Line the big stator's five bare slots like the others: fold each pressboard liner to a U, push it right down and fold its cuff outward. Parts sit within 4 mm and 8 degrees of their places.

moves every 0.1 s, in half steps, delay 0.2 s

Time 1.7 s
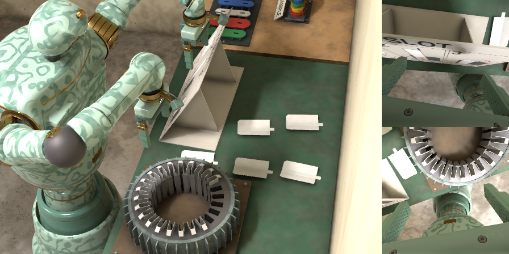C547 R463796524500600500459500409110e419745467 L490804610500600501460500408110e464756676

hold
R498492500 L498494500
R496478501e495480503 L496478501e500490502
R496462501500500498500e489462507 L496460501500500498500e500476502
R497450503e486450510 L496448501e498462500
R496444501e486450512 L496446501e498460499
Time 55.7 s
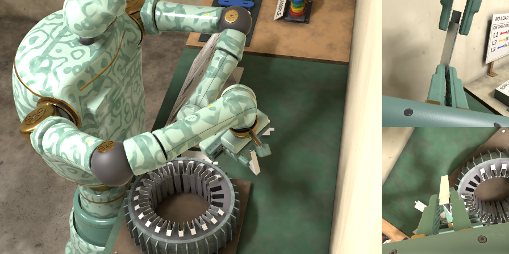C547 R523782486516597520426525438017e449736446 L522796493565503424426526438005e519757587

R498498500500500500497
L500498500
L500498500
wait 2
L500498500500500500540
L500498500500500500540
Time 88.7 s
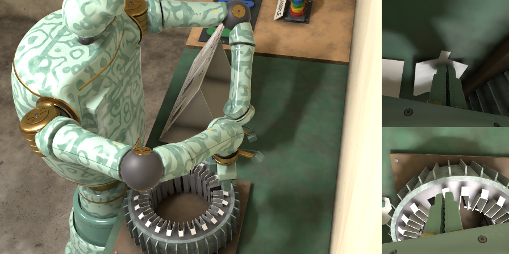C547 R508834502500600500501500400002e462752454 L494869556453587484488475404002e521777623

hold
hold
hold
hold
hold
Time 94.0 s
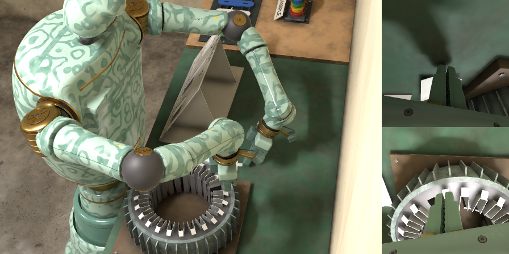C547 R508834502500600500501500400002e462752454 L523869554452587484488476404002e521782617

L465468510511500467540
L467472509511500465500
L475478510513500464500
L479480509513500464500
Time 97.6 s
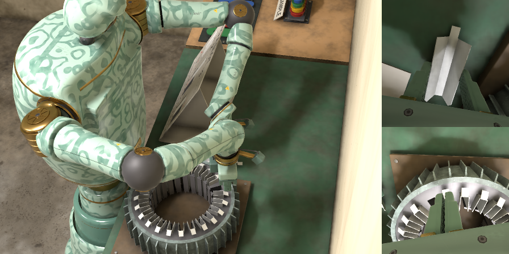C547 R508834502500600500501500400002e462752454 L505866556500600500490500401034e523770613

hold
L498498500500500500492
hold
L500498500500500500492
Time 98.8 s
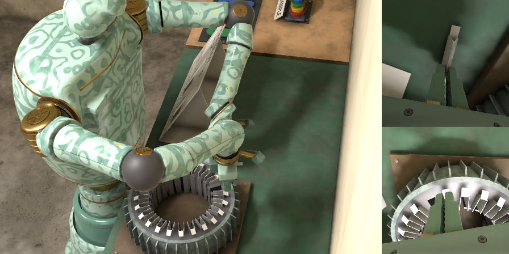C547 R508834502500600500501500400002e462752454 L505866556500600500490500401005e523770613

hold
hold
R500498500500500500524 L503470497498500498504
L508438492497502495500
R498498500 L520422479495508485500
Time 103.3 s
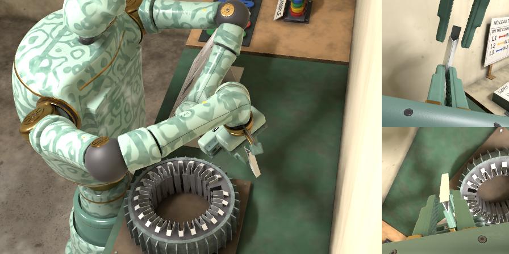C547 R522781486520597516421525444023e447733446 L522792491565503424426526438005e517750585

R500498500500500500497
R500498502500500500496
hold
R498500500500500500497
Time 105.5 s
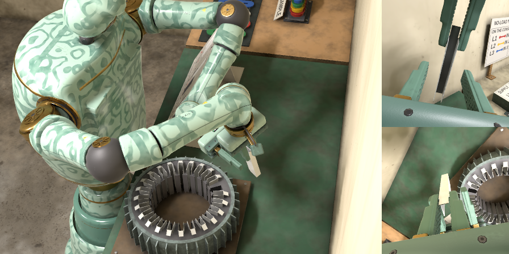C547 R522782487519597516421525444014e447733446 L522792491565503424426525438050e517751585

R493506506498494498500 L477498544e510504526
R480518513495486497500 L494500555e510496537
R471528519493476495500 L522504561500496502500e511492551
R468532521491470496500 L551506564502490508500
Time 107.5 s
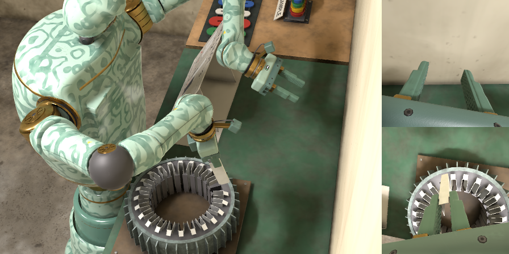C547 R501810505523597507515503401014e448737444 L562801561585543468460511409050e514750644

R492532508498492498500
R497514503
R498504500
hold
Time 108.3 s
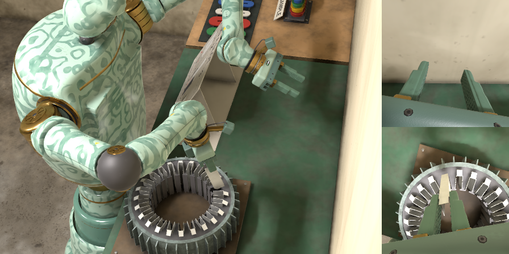C547 R498818508523597506526500403014e451741446 L563801564585543470462511408050e512751648

R500510500499502506500
R509508502497500515500
R517506504493500522500
R524508507492500526500
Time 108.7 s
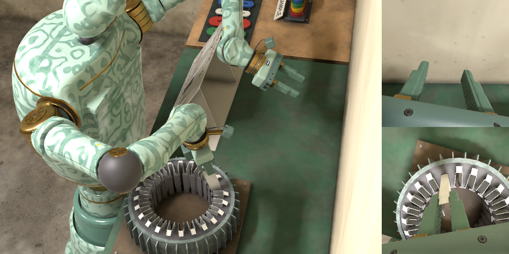C547 R497821508520598506525501403014e452742446 L563801564585543470462511408050e512751648

R522510507492500528500
R513506505496500519500 L500500500
R505500503
hold
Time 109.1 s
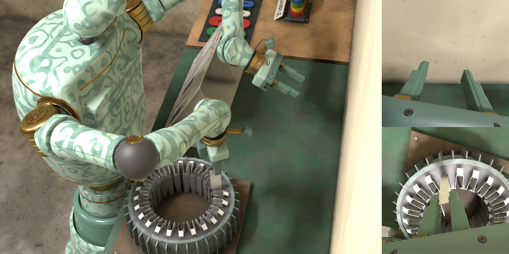C547 R502823509500600500525500403014e459743455 L563801564585543470462511408050e512751648

hold
R500522500
R500546500
R500564500
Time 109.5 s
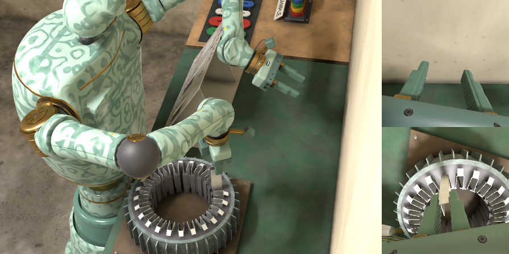C547 R502823509499600500525501403014e461743456 L563801564585543470461511408050e512751648

R500566500
R498550502
R498528502500500498510
R498510500500500498508
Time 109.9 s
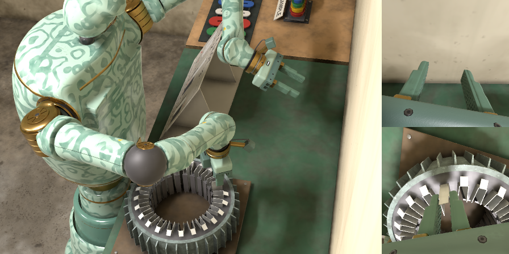C547 R502836509499600500525501403014e463750457 L563801564585543470462511408050e512751648

hold
R500498500500500500500
hold
hold
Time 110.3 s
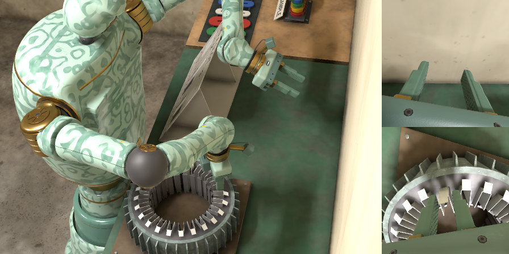C547 R502839509500600500525500403022e464752457 L563801564585543470462511408050e512751648

hold
R489486496500498500500
R480474494500496498500
R485478495
R491488498
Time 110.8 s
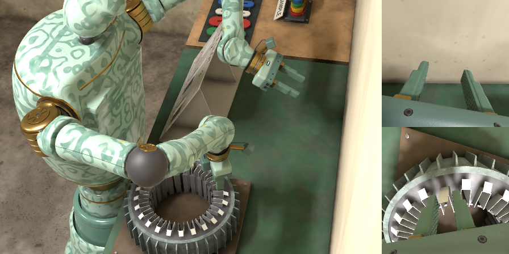C547 R502838509499600500525500403022e463752457 L563801564585543470462511408050e512751648

R498496500
hold
R500500500500500502484
hold
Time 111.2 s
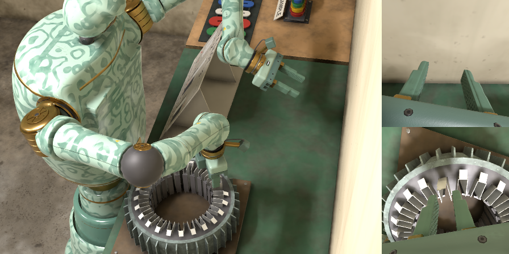C547 R500835508501600500526500404022e462749455 L563801564585543470462511408050e512751648

R498498500500500500500
hold
R498502500
R498516500
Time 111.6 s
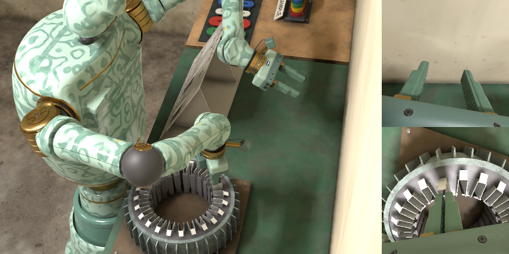C547 R500835508500600500526500404002e462749455 L563801564585543470462511408050e512751648

R498528498
R498524500
R498514500
R500506500
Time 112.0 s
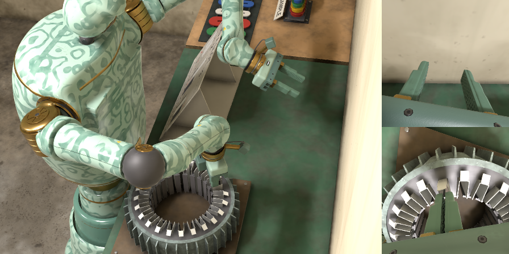C547 R500838508500600500526500404002e463751455 L563801564585543470462511408050e512751648

hold
R502498500 L500500500
R506490501
R520490506
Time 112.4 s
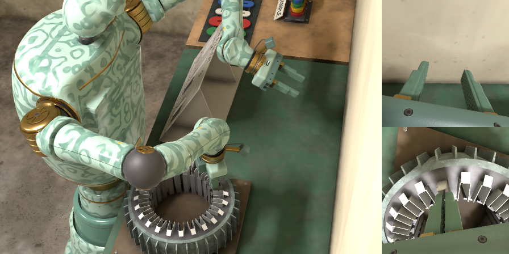C547 R499839508500600500526500404002e463752455 L563801564585543470462511408050e512751648

R531494510
R533500511
R529506510
R520510506
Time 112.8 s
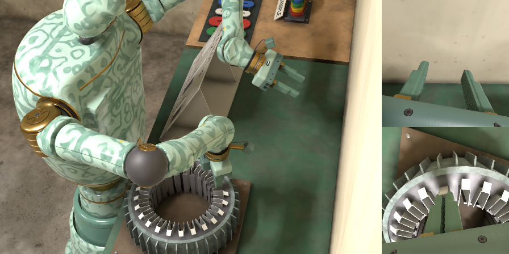C547 R503838509500600500526500404002e464752458 L563801564585543470462511408050e512751648

R511510502
R502508500
R494508499
R481504496
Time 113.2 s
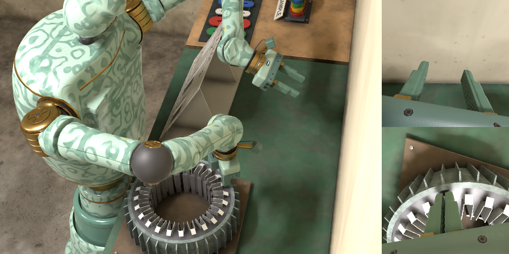C547 R508839511500600500526500404002e466754461 L563801564585543470462511408050e512751648

R472500494
R476498495
R481504496
R494504499
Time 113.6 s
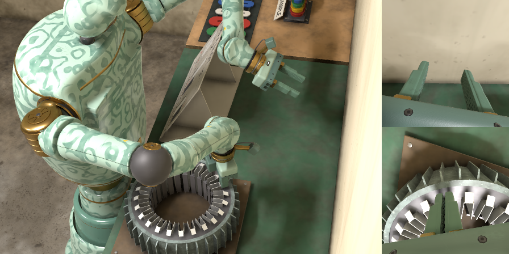C547 R506840510501600500527500404002e465754459 L564801564585543470462511408050e512751648

R506502501
R511490504
R507480503
R483486498
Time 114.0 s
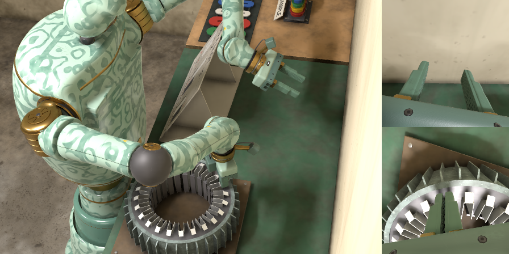C547 R507840510501600500527500404002e466754459 L563801564585543470461511408050e512751648

R463498490
R471508490
R493510497
R511504504
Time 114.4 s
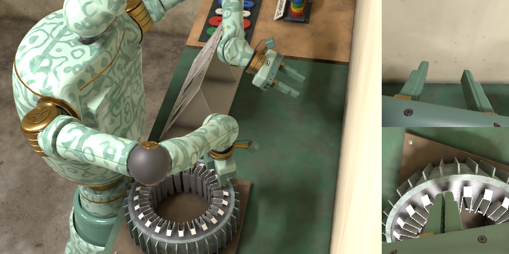C547 R504838510500600500526500404002e464752458 L563801564585543470461511408050e512751648

R516498507
R518480506
R517464504
R511470504
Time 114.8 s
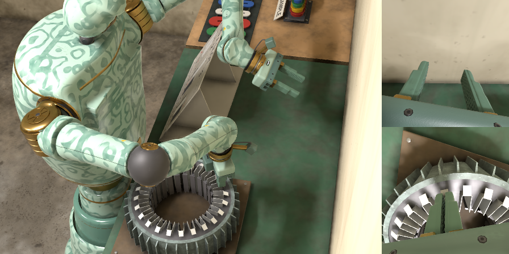C547 R505839510500600500526500404002e465753459 L563801564585543470462511408050e512751648

R502488502
hold
hold
hold
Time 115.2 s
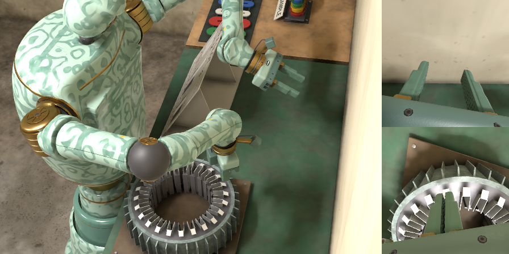C547 R507834511500600500527500404002e465750460 L563801564585543470462511408050e512751648

hold
R500474500500500500528
R498448498500500500540
R487420497500500500540
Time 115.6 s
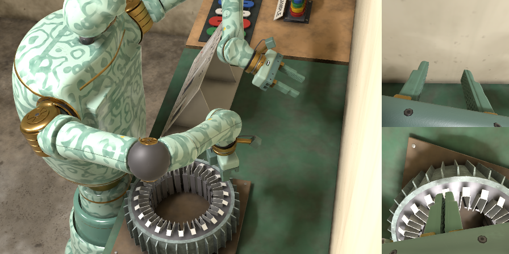C547 R507834510500600500526500404003e465750460 L563801564585543470462511408050e512751648

R476406493500500500537
R469404490
R469416490
R476442495
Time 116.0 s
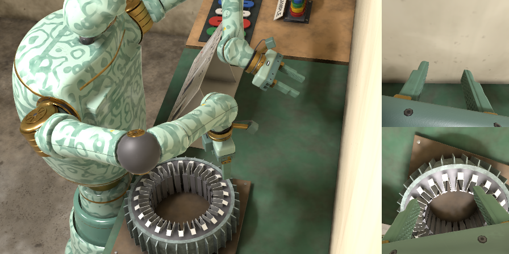C547 R504816509501600500526500404080e461741457 L563801564585543470461511408050e512751648

R485466497
hold
hold
hold
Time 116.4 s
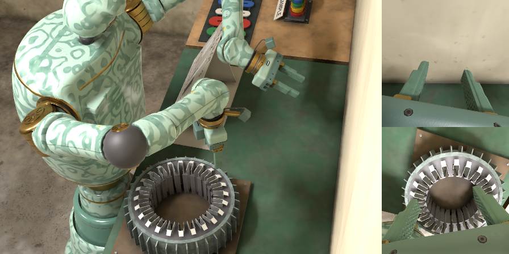C547 R500805508500600501526500404080e455733454 L563801564585543470462511408050e512751648

hold
R498498500
hold
hold
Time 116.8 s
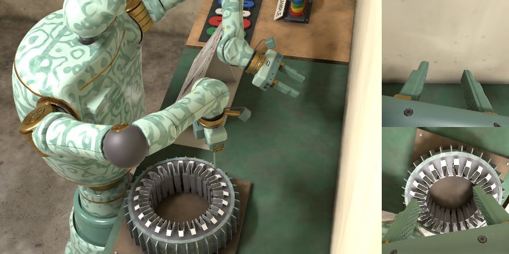C547 R500805508500600501526500404080e455733455 L563801564585543470462511408050e512751648

hold
hold
hold
hold
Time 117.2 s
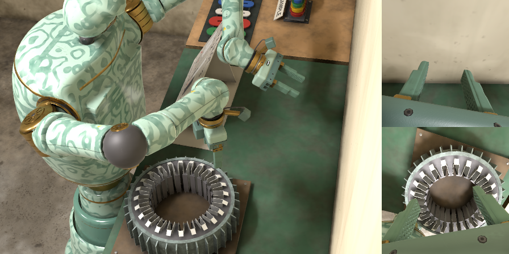C547 R500805508500600500526500404080e455733455 L563801564585543470462511408050e512751648

done
